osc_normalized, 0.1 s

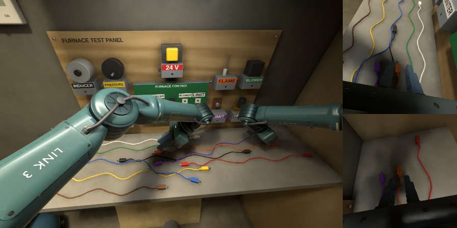R 534 -411 52, 13 -69 -71, -98 -19 0, 20. L 500 44 58, -2 72 -70, 100 3 0, 25. Base. Head 0 35. Camera 117 1 479, 81 0 -58, 0 -100 0

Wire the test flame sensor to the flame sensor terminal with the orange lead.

[0.000, 0.000, 0.000, 0.000, 0.000, 0.000, 0.63, 0.000, 0.000, 0.000, 0.000, 0.000, 0.000, 0.55, 0.000, -0.042, 0.001, 0.000, 0.000]
